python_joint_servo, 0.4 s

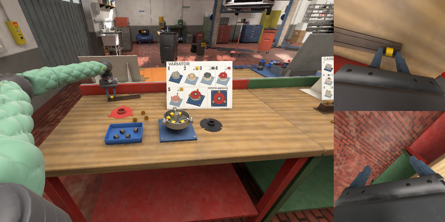R joints 114 78 -99 107 -81 102 -151, 660 -557 224, 0 0 -100, 0 100 0, 110. L joints 99 73 -106 65 -84 84 -143, 750 869 32, 0 0 -100, -73 69 0, 36. Torso joints 623. Head 31 32. Camera 137 47 504, 72 43 -54, 51 -86 0
right.servo_j([1.989, 1.362, -1.735, 1.861, -1.419, 1.776, -2.634])
right.gripper.move(0.110)
left.servo_j([1.733, 1.281, -1.859, 1.129, -1.471, 1.467, -2.492])
left.gripper.move(0.036)
torso.move(0.623)
head.move(0.536, 0.560)

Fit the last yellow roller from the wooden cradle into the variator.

left.servo_j([1.732, 1.282, -1.859, 1.131, -1.471, 1.467, -2.491])
left.gripper.move(0.000)
head.move(0.535, 0.560)
